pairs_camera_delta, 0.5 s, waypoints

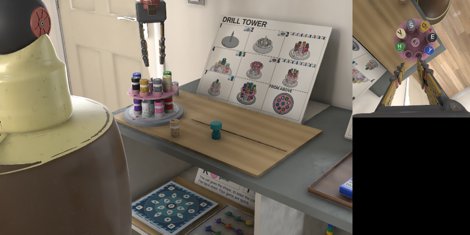R -72 -191 1393, 4 92 38, -99 10 -13, 36. Base. Camera 550, -5 -92 -40

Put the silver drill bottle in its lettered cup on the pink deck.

position x=+65 y=+37 z=+125 rotation rx=+0.5 ry=+0.1 rz=-0.3 | base forward=+0 left=+0 turn_left=+0.0
